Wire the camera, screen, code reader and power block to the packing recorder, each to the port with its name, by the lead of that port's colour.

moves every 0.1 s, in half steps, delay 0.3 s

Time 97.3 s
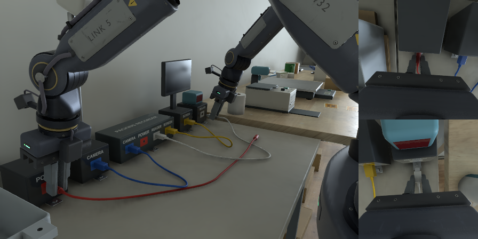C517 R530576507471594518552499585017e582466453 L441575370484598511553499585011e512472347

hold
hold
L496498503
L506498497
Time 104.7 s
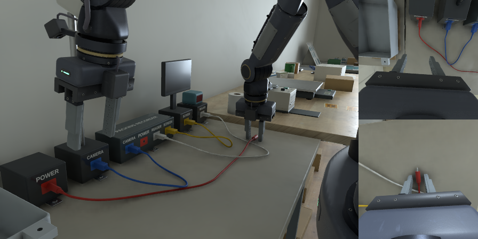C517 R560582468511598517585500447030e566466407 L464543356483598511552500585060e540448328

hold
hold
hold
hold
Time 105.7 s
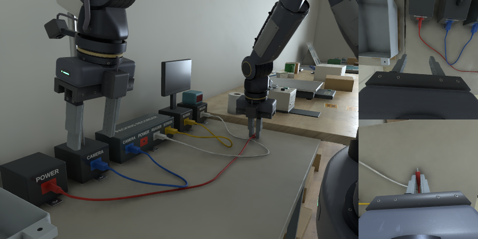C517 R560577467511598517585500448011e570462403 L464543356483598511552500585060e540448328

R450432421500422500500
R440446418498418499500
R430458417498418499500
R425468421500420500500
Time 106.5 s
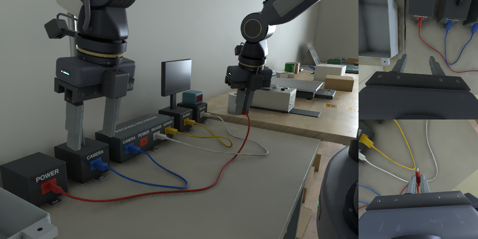C517 R538552439492598519591499542011e595449392 L464543356483598511552500585060e540448328

R383546467499458502500e412548514
R384556478499464502500
R389566493499474502500
R398572507499484502500
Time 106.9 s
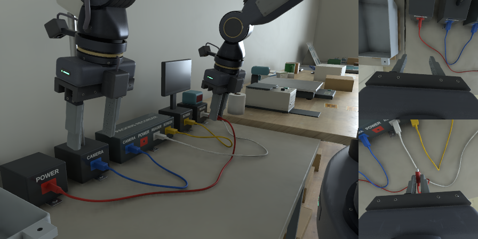C517 R516556428486598514566499575011e581456394 L464543356482598511552500585060e540448328

R413564520
R430550527
R452528524
R474510518
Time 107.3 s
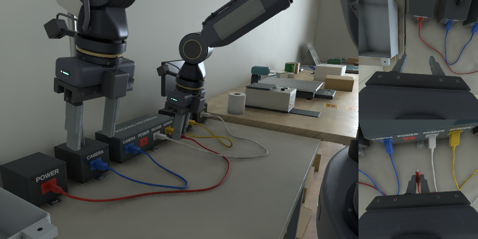C517 R493570427484598511552499585011e563471399 L464543356482598511552500585060e540448328

R491500508
hold
hold
R494496506501500503500
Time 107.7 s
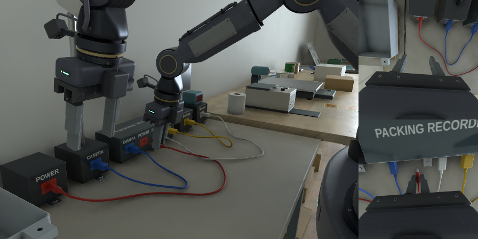C517 R484575431483598511552499585011e557477402 L464543356482598511552500585060e540448328

R487494511
R483494514
R484498512499500502500
R484498512
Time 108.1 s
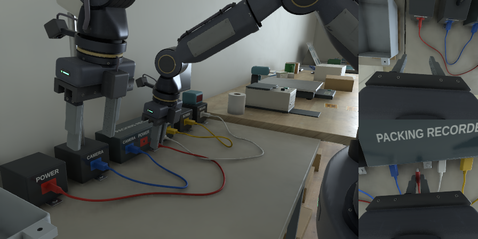C517 R482575432482598511552500585011e557477402 L464543356483598511552500585060e540448328

R484498512
R483496514
R481496513
R483498514
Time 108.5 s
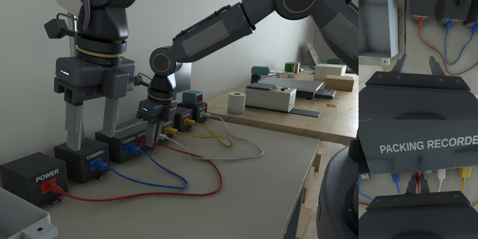C517 R479575433483598510552500585011e555480405 L464543356482598511552500585060e540448328

hold
hold
R498498503
R504498500
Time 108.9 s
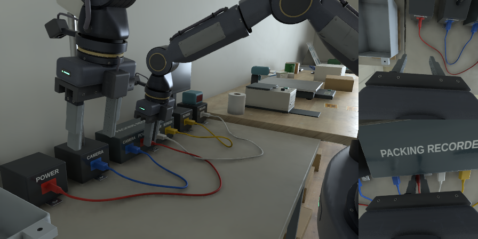C517 R478575434483598510552500585011e554482406 L464543356482598511552500585060e540448328

R505498498
R505496498
hold
hold
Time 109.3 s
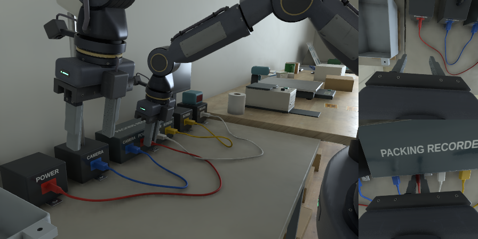C517 R478575434482598511552500585011e555480405 L463544356483598511552500585060e539448328

R505496498500500500513
hold
hold
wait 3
R504494500
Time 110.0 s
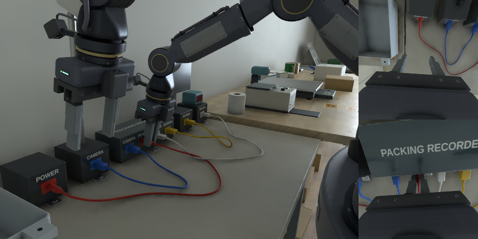C517 R478575434481598511552500585013e555480405 L464543356483598511552500585060e540448328

R508482498
R518462492500500500508
R529440484
R541422477500500500518e544446474
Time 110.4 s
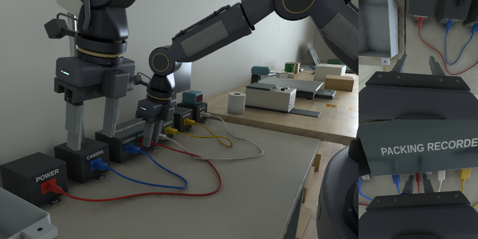C517 R479574434482598511552500585024e556479404 L464543356483598511552500585060e540448328

R548410472
R555410467500500500514
R560416467
R553432470
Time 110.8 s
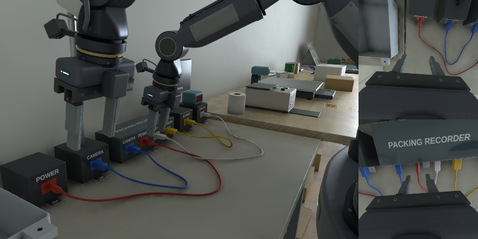C517 R485561430481598511552500585050e565468400 L464543356483598511552500585060e540448328

R542454478
R526476487
R512490495
hold
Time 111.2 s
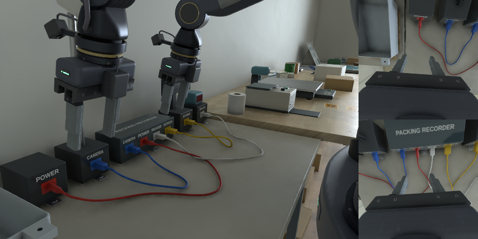C517 R495546424481598511552500585060e576459397 L464543356483598511552500585060e540448328

hold
hold
hold
hold
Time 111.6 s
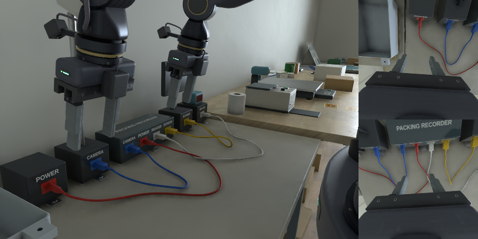C517 R498543422481598511552500585060e579457396 L464543356483598511552500585060e540448328

hold
hold
hold
hold
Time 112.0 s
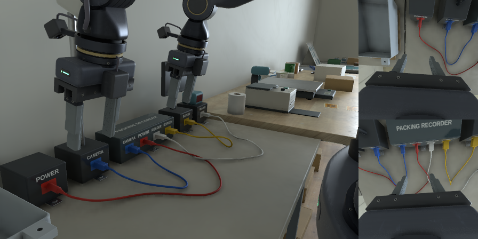C517 R498543422482598511552500585060e579457396 L464543356483598511552500585060e540448328

hold
hold
hold
hold
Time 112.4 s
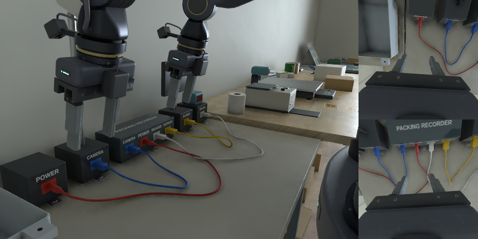C517 R498543422482598511552500585060e579457396 L464543356483598511552500585060e540448328

done
